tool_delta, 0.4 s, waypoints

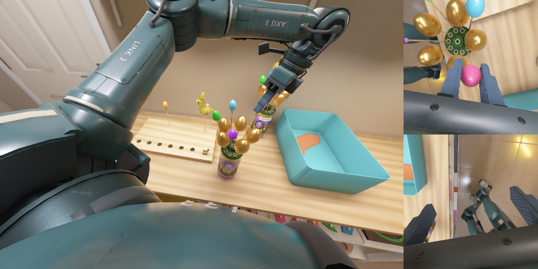R 530 115 -5, 0 100 -1, 15 -1 -99, 110. L 182 242 355, -32 95 1, 63 21 75, 25. Base. Head 37 46. Camera 599, 0 72 70, 100 0 0

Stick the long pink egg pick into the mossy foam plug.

R500500500 L496500526500500500497 B500500500
